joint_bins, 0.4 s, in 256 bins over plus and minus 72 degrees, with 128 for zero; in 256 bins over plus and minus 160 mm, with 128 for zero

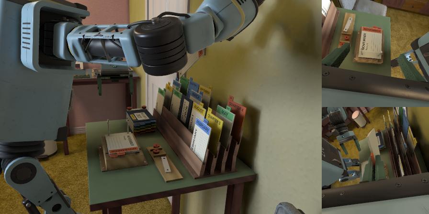R joints 96 83 -59 87 -41 94 -44, 408 -430 421, 12 78 -61, 88 -37 -30, 3. L joints 87 13 -85 112 -84 54 -29, 256 -144 225, -38 -64 -67, -86 51 0, 110. Torso joints 488. Base. Camera -246 -952 470, 64 70 -31, 74 -67 2

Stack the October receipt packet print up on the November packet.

123 151 106 145 163 108 111 0 129 128 128 129 128 128 129 255 126 128 128 128
